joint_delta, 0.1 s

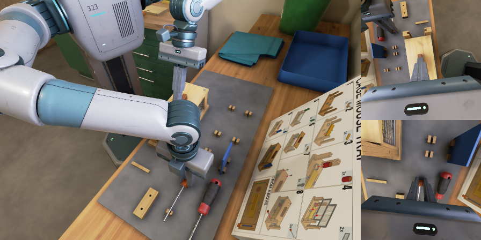R joints 99 21 -114 75 -76 73 119, 709 -135 828, -1 0 -100, 93 36 -1, 17. L joints 108 26 -102 118 -86 60 23, 526 -13 945, 13 -32 -94, -93 -36 -1, 0. Torso joints 618. Base. Camera 904 -269 1362, -55 38 -75, 63 78 -7

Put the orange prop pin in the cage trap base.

R514511504520503510487483 L493498495498495497500500 B500500500
